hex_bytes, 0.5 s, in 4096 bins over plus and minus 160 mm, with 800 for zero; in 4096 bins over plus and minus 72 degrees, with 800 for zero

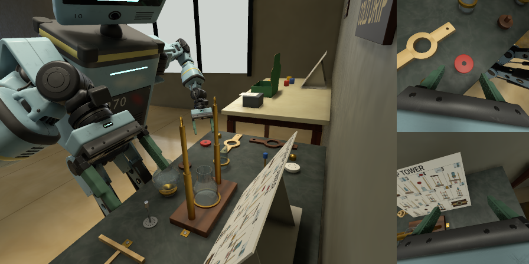R -116 217 315, 56 76 -32, -50 0 -87, 110. L -1 454 1073, 9 82 -57, -99 1 -13, 82. Base. Camera 519, -3 39 92, 100 7 0

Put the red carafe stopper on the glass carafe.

80080080080080080000082981AA857FB8027FC419800800800
